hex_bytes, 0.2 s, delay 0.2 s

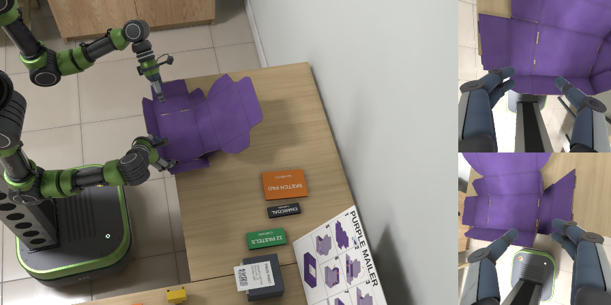R -176 1503 809, 41 83 37, 40 19 -89, 54, tips 0 -36 147, 12 36 148, -12 35 149. L -213 1528 1075, 19 97 -12, 28 -17 -95, 65, tips 0 42 146, 12 -40 147, -12 -40 147. Base. Camera 2434, 2 88 48, 100 -2 0

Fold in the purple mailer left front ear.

82270E8C77927B78016638008008008008008008008008007337858247C88017E098E8007E0800800823800800823800800800800
